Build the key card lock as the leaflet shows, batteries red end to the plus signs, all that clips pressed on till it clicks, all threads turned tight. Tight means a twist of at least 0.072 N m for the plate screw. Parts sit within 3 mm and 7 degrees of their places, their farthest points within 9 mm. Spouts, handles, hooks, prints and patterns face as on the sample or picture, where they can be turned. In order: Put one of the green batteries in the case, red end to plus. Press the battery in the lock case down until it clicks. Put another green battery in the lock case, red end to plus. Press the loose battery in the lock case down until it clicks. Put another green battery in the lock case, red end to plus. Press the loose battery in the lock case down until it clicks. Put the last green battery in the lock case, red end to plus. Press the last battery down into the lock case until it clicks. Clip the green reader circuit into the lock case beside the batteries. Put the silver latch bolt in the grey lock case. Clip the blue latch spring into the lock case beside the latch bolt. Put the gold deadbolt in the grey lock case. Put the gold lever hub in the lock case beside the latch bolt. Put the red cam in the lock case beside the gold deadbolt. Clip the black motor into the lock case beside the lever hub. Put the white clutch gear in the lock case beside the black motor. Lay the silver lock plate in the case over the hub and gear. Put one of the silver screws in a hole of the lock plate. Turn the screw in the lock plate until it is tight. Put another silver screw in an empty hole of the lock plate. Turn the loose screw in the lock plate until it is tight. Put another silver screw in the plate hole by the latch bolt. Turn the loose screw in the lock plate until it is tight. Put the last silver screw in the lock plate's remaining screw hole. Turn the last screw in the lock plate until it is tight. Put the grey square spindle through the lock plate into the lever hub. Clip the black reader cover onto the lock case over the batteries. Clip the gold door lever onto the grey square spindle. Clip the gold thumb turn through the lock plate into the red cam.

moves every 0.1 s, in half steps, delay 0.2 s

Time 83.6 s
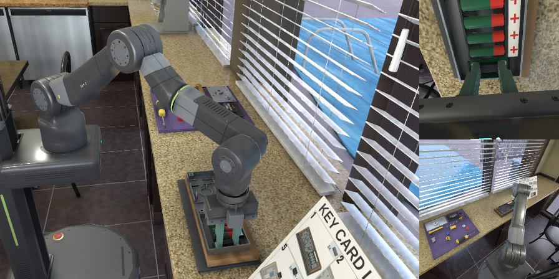C530 R516657399500600499598500521027e457564462

R496496502
hold
hold
R496498502500500500510
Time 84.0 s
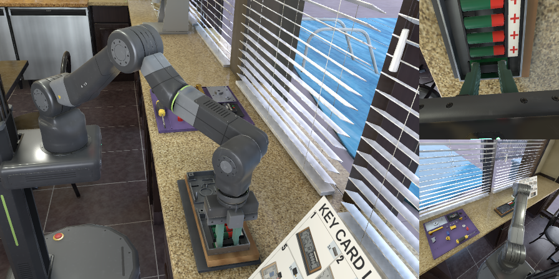C530 R516657399500600500598500521027e457563462

R496498502500500500505
hold
hold
hold
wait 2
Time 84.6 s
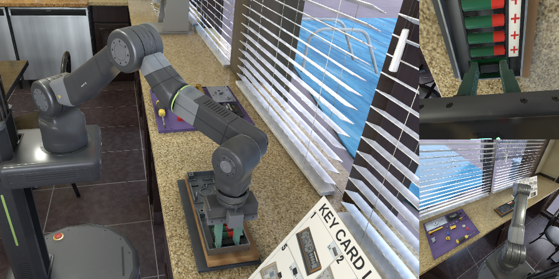C530 R516657399500600500598500521032e457563462

R499478503
R499460503
R498466501
hold
hold
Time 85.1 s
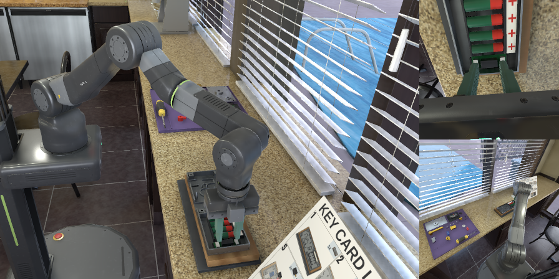C530 R516652399500600500598500521032e456561463

hold
R495494521500500500524
R491490543
R488490570500496500500
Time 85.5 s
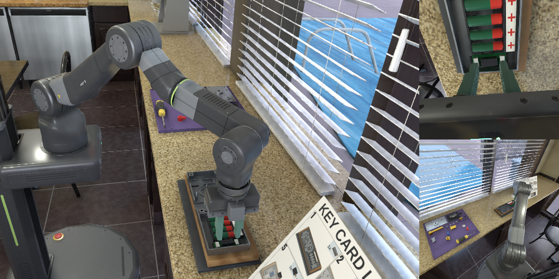C530 R516652401500600500598500521032e456560464

R484494588
R481496601500496500500
R482498607500494500500
R482498611500494500500
